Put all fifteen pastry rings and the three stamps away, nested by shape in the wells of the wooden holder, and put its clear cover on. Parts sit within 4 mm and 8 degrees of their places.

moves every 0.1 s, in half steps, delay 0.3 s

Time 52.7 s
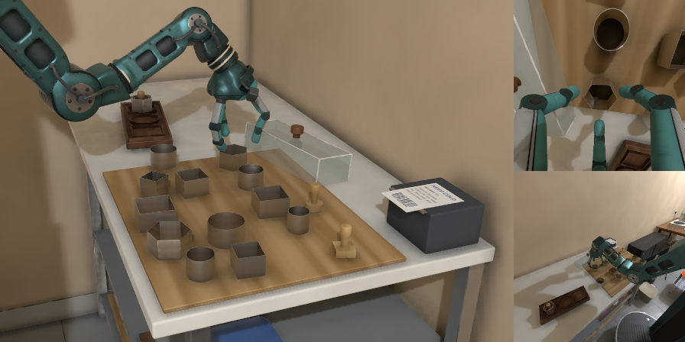C524 R490616557505600505400505501069t500457652i537521652m463521653e420582517

R498534501t500505500i496497500m505497500
R500518500t500505500i496497500m505497500
R500506500t500505500i496497500m505497500
Rt500500499i499499500m501500500
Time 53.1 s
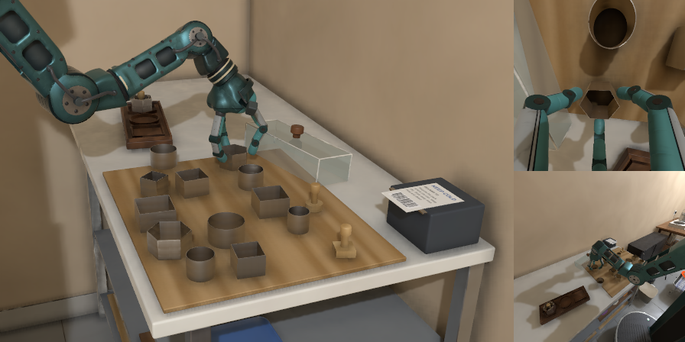C524 R490624558504600505400504502059t500462652i533519653m468519653e419583517

Rt500503499i496497499m505497498
Rt500507498i491495497m509495497
hold
Rm509495497
R500498500
R500494500
R500482500
R500466500
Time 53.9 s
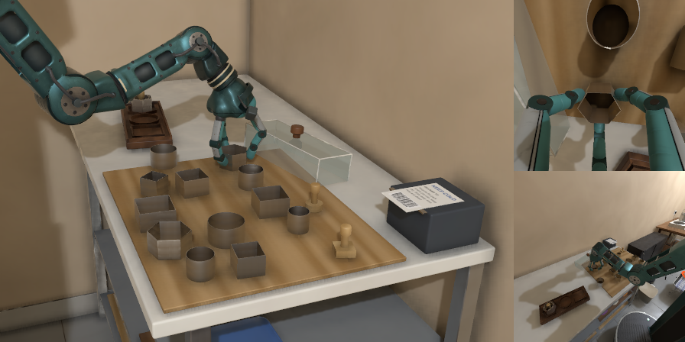C524 R490625558504600505400504502052t500466652i530517652m471517652e419583516

R500452500
R500446500
R500452500
R500466500
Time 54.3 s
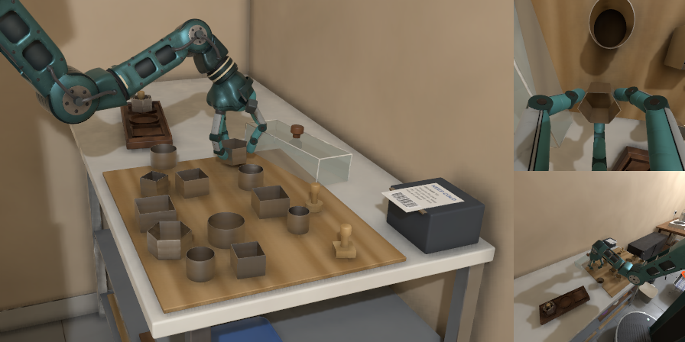C524 R490621558504600505400504502052t500466652i530517652m471517652e419583517

R500482500
hold
hold
hold
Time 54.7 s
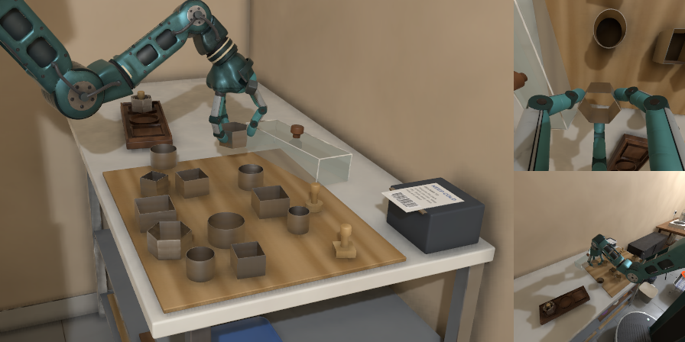C524 R490612558504600506400504502052t500466652i530517652m471517652e421581518

R494484516500498500500
R488468535500496500500
R477462565499494498500
R465472587498492501500
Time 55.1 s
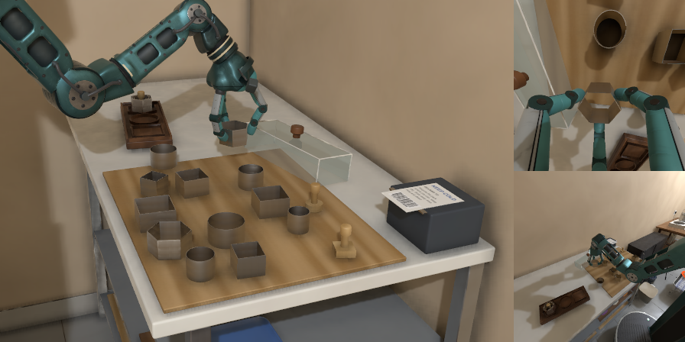C524 R490612558504600505400504502052t500466652i530517652m471517652e422581518

R456482601500490500500
R450492603500490500500
R443498600500490500500
R441500597500492500500
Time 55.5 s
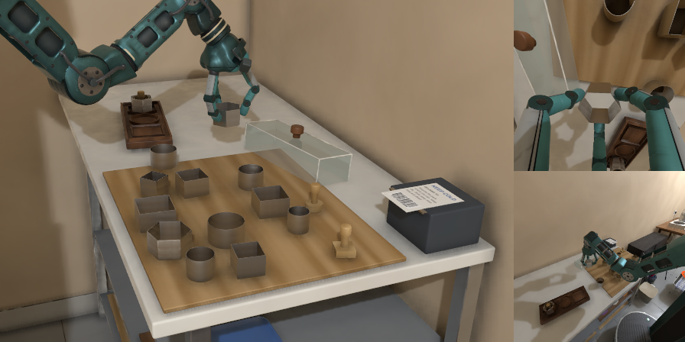C524 R485605573504600505400504497052t500466652i530517652m471517652e422577526

R437500592502492499500
R432498591503490501500
R427500587501490502500
R425498586500492500500
